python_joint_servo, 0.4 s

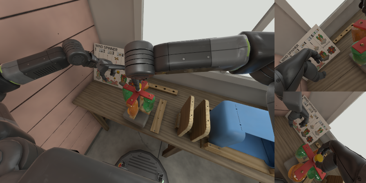R joints 110 4 -91 109 -111 88 -87, 382 106 1038, 1 -3 -100, 97 23 1, 21, tips 14 27 124, 24 63 125, 5 63 125, -10 43 56, -22 42 51. L joints 84 75 -77 120 71 -63 33, 453 298 981, 0 0 -100, -97 26 0, 36, tips 15 -21 124, 24 -73 126, 6 -72 125, -10 -40 66, -21 -39 60. Torso joints 281. Base. Head 16 48. Camera 90 24 1366, 60 18 -78, 27 -96 -1
right.servo_j([1.916, 0.069, -1.586, 1.911, -1.944, 1.536, -1.514])
right.gripper.move(0.021)
right.move_thumb(0.014, 0.027, 0.124)
right.move_index(0.024, 0.063, 0.125)
right.move_middle(0.005, 0.063, 0.125)
right.move_ring(-0.010, 0.043, 0.056)
right.move_little(-0.022, 0.042, 0.051)
left.servo_j([1.474, 1.309, -1.344, 2.088, 1.243, -1.107, 0.576])
left.gripper.move(0.036)
left.move_thumb(0.015, -0.021, 0.124)
left.move_index(0.024, -0.073, 0.126)
left.move_middle(0.006, -0.072, 0.125)
left.move_ring(-0.010, -0.040, 0.066)
left.move_little(-0.021, -0.039, 0.060)
torso.move(0.281)
base.move(0.000, 0.000, 0.000)
head.move(0.272, 0.842)

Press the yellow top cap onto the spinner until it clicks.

right.servo_j([1.924, 0.070, -1.576, 1.910, -1.927, 1.543, -1.520])
right.gripper.move(0.006)
right.move_thumb(0.017, 0.059, 0.111)
right.move_index(0.021, 0.048, 0.119)
right.move_middle(0.005, 0.046, 0.116)
left.servo_j([1.475, 1.309, -1.344, 2.092, 1.242, -1.109, 0.579])
left.move_ring(-0.010, -0.040, 0.065)
